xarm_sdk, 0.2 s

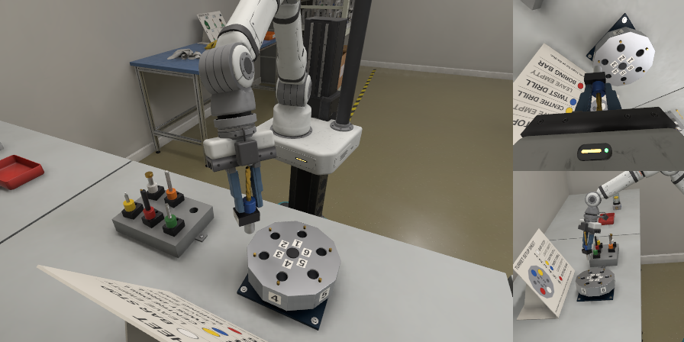R 649 265 204, 17 30 -94, -87 49 0, 24. Camera 943 513 529, -65 -51 -56, -61 79 -1
arm.set_servo_cartesian([648.7, 265.3, 204.1, -179.7, 20.3, -119.2])
arm.set_gripper_position(188)

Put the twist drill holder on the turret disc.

arm.set_servo_cartesian([651.0, 287.8, 202.6, -179.8, 20.6, -102.9])
arm.set_gripper_position(3)
